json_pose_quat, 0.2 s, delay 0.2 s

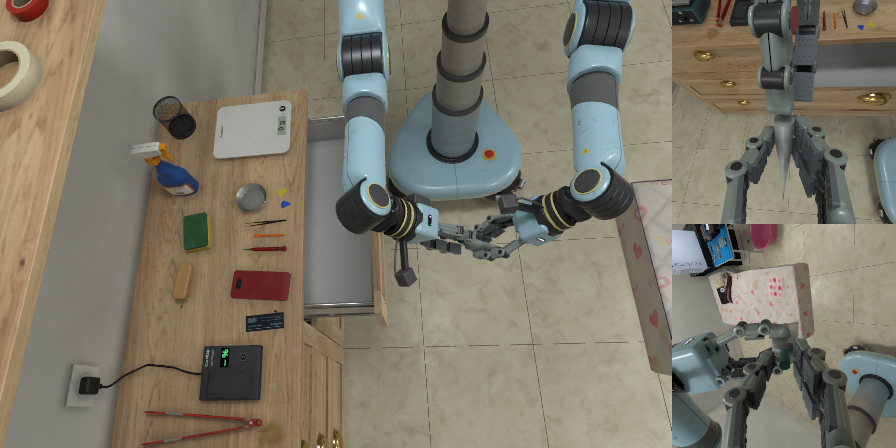R 677 -88 1063, 4 70 -72, -12 -71 -70, 20. L 680 -59 1028, 11 -71 -69, -99 -3 -13, 16. Camera 950 -179 1878, -36 -16 -92, 0 99 -17
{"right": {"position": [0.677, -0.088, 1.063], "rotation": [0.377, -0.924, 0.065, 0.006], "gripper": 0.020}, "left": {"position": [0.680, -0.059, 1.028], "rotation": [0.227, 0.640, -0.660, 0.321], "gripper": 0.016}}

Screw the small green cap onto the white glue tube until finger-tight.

{"right": {"position": [0.676, -0.088, 1.063]}, "left": {"gripper": 0.014}}
